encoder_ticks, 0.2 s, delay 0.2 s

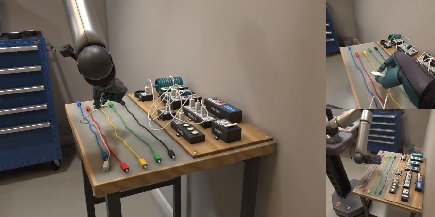R joints -14 66 -48 114 -80 -93 53, 424 9 900, -19 44 -87, 76 63 15, 0, tips 16 36 124, 16 56 126, 7 45 63, -10 43 55, -22 42 51. Torso joints 752. Base. Camera 265 -842 1190, 36 87 -34, 92 -39 -2
1888,2799,1498,3346,1140,986,2652,0,16,36,124,16,56,126,7,45,63,-10,43,55,-22,42,51,752,0,0,2048

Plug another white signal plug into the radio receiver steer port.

1844,2755,1405,3253,1102,1043,2597,0,16,45,121,17,46,122,7,45,63,-10,43,56,-22,41,51,751,0,0,2048
